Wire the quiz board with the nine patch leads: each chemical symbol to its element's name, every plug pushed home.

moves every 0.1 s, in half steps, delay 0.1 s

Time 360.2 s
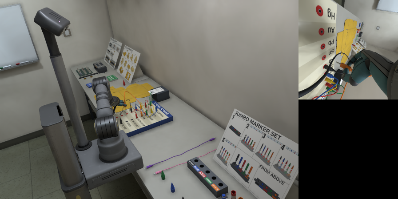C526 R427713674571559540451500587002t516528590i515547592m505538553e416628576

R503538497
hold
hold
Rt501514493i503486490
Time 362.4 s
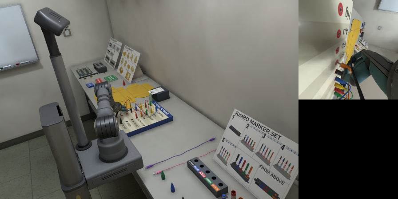C526 R428723675570559540451500587002t515528590i516547591m505538553e416637580

R493502491497500507500
R493508491494500510500
R497514492494500510500
R500518494
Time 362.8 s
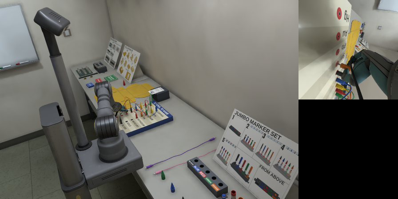C526 R427724674568562539451500587002t514528590i516547592m505538553e417636579

R502520494
R501516496499508502500
R501516496499518502500
R501516496497526501500
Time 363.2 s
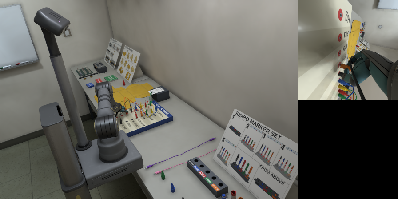C526 R427725674568564537453499588002t514529590i515548592m505538553e417637580

R501516496497530501500
R501516496498532499500
R501518496498532499500
R501520496498532499500
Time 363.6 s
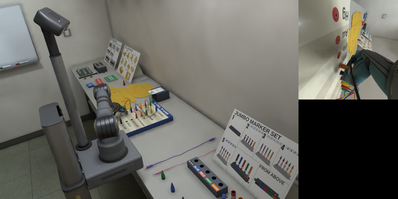C526 R427726674572564526467499594002t513529590i515548592m505538553e414641580

R502520494497530501500
R502520494497522501500
hold
hold
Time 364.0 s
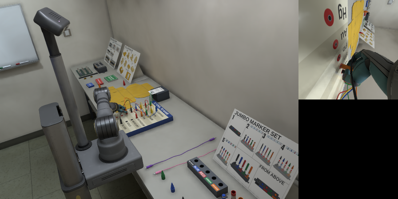C526 R427727673575564515482499598002t512529589i515548592m505538553e413645581

hold
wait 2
R502504494t504515492i503485490
R502500494t503506498i501494496m500499504
R502498494t502496500i499505499m500500505
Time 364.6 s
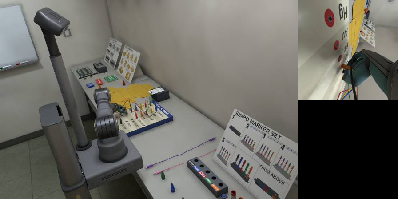C526 R427727673575564514483499599002t512529589i515548592m505538553e413646581

R501496496t502493502i499509500m500498507
R497484497t502492502i499509500m500500503
R491464496t501494501m500500503
R476442495t500498500i500502500m500500504
